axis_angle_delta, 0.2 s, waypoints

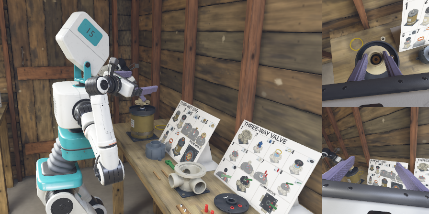R 249 -337 462, 82 56 -7, 51 -79 -33, 128. L 472 224 253, 55 -10 -83, -18 -98 0, 47. Base. Camera -159 -1420 656, 40 88 -25, 91 -41 2

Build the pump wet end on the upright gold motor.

right position: 0.0 0.0 0.0
left position: 0.0 0.0 -0.4; rotation: 0.00 0.00 -1.00 9.0; gripper: 3.7
base: 0.0 0.0 0.0
